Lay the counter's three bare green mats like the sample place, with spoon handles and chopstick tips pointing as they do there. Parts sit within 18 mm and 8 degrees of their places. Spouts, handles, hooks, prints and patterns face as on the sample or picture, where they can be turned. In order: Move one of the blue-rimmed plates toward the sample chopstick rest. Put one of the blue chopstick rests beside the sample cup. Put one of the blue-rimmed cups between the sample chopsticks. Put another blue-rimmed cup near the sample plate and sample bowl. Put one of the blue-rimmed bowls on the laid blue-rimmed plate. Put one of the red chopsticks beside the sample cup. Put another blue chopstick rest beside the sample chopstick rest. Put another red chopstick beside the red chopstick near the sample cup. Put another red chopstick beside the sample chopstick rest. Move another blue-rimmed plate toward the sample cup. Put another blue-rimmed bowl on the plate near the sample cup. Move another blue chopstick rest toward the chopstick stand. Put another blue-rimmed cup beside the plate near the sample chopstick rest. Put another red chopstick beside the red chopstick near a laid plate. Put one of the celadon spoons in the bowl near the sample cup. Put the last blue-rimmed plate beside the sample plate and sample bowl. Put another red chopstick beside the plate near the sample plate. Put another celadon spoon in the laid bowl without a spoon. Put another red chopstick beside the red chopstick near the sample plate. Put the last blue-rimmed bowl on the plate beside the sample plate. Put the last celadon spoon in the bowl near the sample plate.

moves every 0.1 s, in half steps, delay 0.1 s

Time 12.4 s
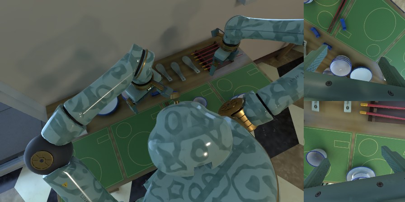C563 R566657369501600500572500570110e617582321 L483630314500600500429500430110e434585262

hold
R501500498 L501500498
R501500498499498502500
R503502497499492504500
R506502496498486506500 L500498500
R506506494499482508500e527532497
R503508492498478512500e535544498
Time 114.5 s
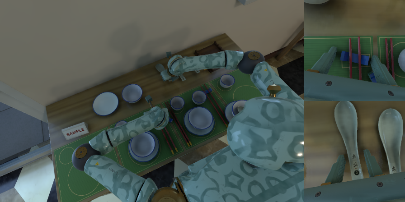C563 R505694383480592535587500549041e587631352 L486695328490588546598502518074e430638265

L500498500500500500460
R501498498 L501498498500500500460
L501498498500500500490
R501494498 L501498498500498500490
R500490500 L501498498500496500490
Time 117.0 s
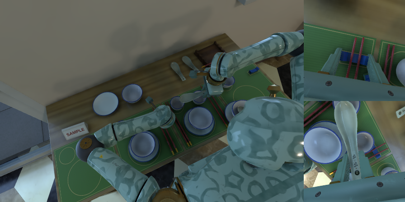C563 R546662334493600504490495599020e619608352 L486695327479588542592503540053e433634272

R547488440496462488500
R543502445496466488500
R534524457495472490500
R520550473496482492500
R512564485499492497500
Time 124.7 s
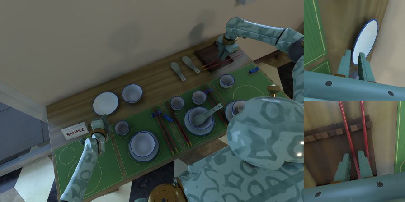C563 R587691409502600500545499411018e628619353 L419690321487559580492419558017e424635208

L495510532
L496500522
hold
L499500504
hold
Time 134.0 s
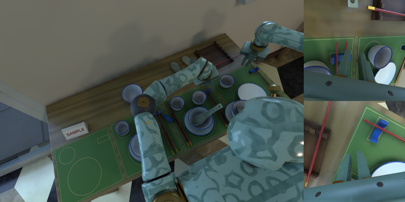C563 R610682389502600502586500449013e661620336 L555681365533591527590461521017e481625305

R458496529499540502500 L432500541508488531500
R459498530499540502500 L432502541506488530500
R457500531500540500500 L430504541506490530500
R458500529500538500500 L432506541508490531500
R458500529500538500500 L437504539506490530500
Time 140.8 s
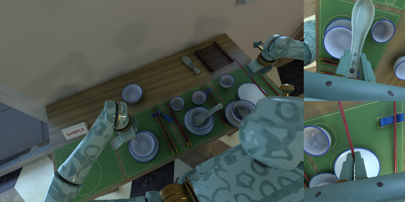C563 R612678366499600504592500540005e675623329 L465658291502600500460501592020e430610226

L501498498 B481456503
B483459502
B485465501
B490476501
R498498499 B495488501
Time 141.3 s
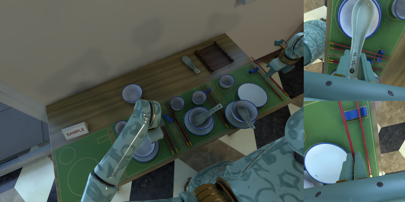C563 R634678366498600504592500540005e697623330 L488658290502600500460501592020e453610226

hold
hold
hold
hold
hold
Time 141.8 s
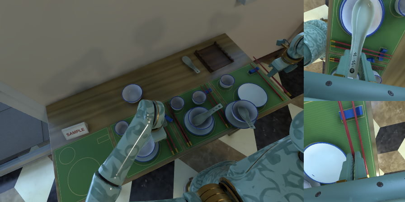C563 R635677366498600504592500540005e700623330 L489658290502600500460501592020e456610225

hold
R500516500 L500516500
R500534500 L499536502
R498554499 L497556503
R498562499500498500500 L497562501
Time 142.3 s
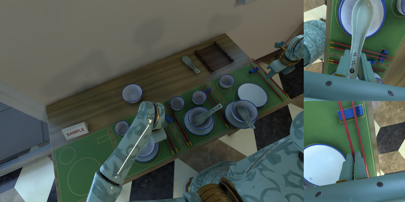C563 R635682367498600504592500540005e700624331 L489663291502600500460501592020e456612226

R501556498 L500558500
R501544498 L500546500
R501528498 L501530498
R500516500 L501518498
R500508500 L501508498
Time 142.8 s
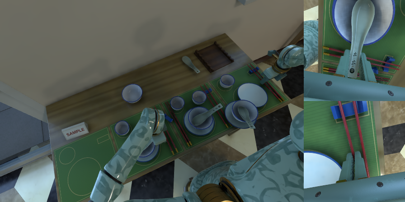C563 R635694366499600504591500541005e700627332 L489675291502600500460501592020e455617226

hold
hold
R501498498
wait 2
R500498500500500500510 L500498500500500500518
R500498500500500500508
hold
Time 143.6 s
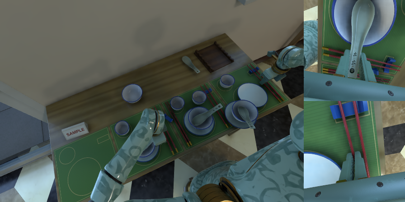C563 R635695366498600504591500541013e699628332 L488676291502600500460501592022e455617226

hold
R501496498
R501492498 L501496498
R500480500 L501490498
R497466501502500501500 L500484500
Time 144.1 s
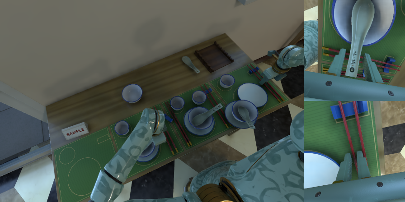C563 R635694366499600504591500541013e700627332 L489676291502600500460501592038e455617226

R481456506503500503500 L499474502
R459452513507500505500 L497462503
R432456523511498504500 L493456513503500503500
R411462530515498505500e445468548 L487458525505500504500e506474508
R399470534518498509500e431466552 L478466539508500503500
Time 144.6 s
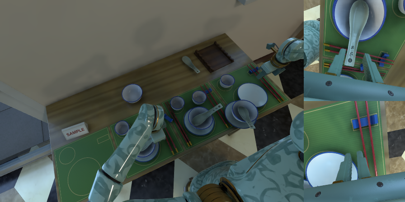C563 R624683370495599510591500542013e695624335 L488667293501600501460499592038e455615227

R394474534518498509500e429474549 L470478553509500503500
R392478534518498509500e424480547 L465494562511500506500
R392482536520498509500 L462508569513500507500
R391482537519498511500 L462516571514500507500
R392484536519498511500 L462518569514500507500
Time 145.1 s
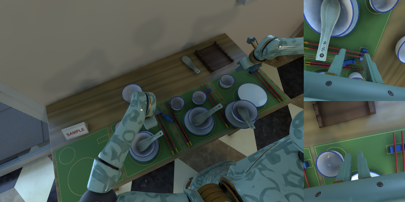C563 R596678379488596526590500543013e676617348 L479665308496599509460490591038e456610233

R392486536520498509500 L462520569514500507500
R389490537520498509500 L462522569515500505500
R391494537520498509500 L462524569515500505500
R394496536519496511500 L464524570514500507500
R394498536519496511500 L466522564514500507500e506508532
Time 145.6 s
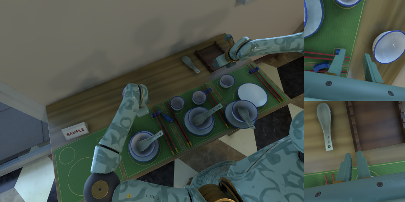C563 R567675388480589541589500545013e652616355 L468671326491597521461477589038e457613243

R399500534520498509500 L470518555513500505500
R416500527516498508500 L477512541509500503500
R442500520513498507500 L486508527508500503500
R468500512 L495504515
R488500504 L498500506
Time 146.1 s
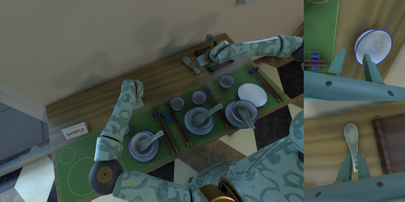C563 R546675394473582551588500547013e633620355 L462675337487595528462469587038e458615250

R497500501502500501500
R502498501
hold
R500506500500500500528 L500502500499500502488
R499520502 L499510502
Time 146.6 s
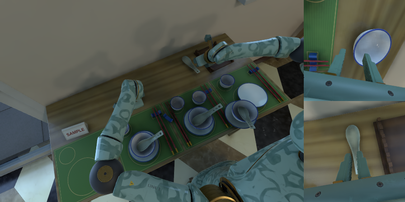C563 R545676395473581552588500547015e632621355 L461675338487595529462468587038e458615250

R499536502 L498520506
R499548502 L495528509
R502556501e495526502 L495530509
R502558501 L497528508
R503550499 L500520506
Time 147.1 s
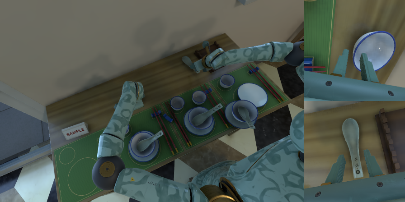C563 R545687395473581552589499547041e630626356 L460682340486595528463468587026e458618253

R501532498 L499510504
R501516498 L500504500
hold
hold
hold
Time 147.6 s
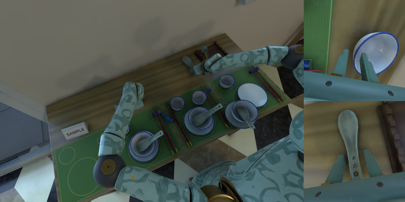C563 R545694395473581552588500547041e630630356 L460684340486595528463468587026e458620254

R501498498500500500460 L500498500500500500474
hold
hold
L501500498
hold
R500496500 L501494498
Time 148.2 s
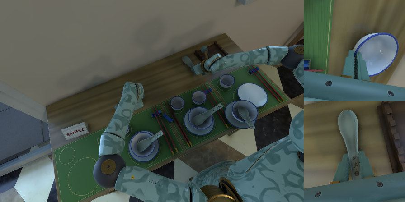C563 R545694395473581552588500547020e630630356 L460684341486595529463468587004e458620254

R500492500 L505486498500502500500
R504486501 L522474499500506500500
R510478501502498501500 L545464499500514500500
R520472505500494500500 L575456497500524500500e508472507
R530466511499490497500 L599456497500532500500e510472512
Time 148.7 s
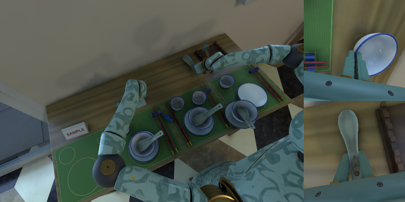C563 R546691396473581552588499548020e631629356 L466679341488595529469469590004e459618254

R543462517499486497500 L611456497499536502500e514472520
R556462522498484495500 L616460497498536499500e517474525
R563466525498482495500 L618460498498536499500e520472528
R565472526498480495500 L616462497498538499500e524474534
R566478528498478495500 L616466497498538499500e528476540
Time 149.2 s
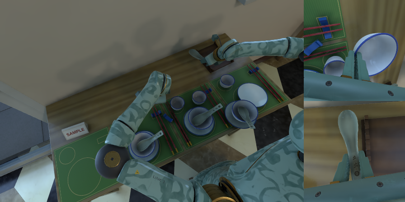C563 R559682402469583546580497559020e644625357 L495669341497596529499471596004e463610260

R569482527498478495500 L618474496498538499500e533480546
R571488528498478495500 L620486496500538500500e537488551
R570486529498478493500 L620492496500538500500e539492552
R571488528498478493500 L620494496499540497500e549490558
R571492528498478495500 L620496498499540497500
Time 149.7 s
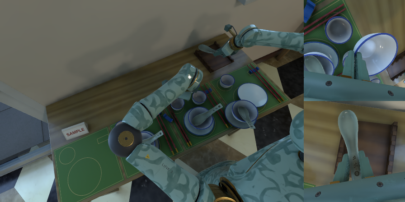C563 R577678409465586537567495574020e659625355 L526664341507596527531472591004e472605272

R572490530498478495500 L621498499498538499500
R570488529498478493500 L622498497498538499500
R571488528498478493500 L621498494499538497500
R571490528498478493500 L620500496499538497500
R571490528498478495500e512498496 L621502499501538498500
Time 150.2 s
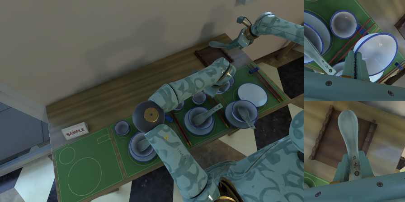C563 R595676418463589528550494586020e668627352 L558664341516597520561474575004e487604288

R571490528498480495500 L621502499501538498500
R563492525498482495500 L620506496499538497500
R550496520498484495500 L614514496498538499500
R533496514499488496500 L604528499500534500500
R521496507501492496500 L592536499501530498500
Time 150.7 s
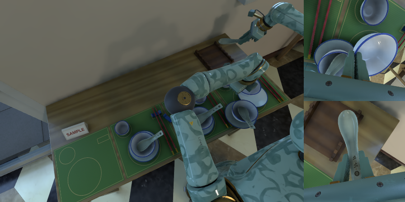C563 R611675424463591519535495594020e670627352 L589667341522597511583476550004e511607301

R509496503 L564536500501520498500
L534528500501510498500
R501498498 L510514501501504498500
L502502501
R501498498
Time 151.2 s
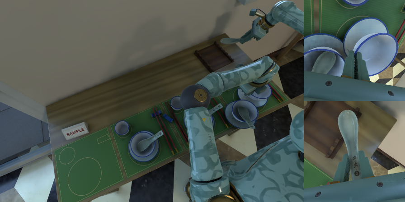C563 R613675425463591519533494594020e669627352 L601674342523597508589475539004e523613305

hold
L500500500
L500512500501498498500
L502526501501498496500
L500528500501498496500
L500520500
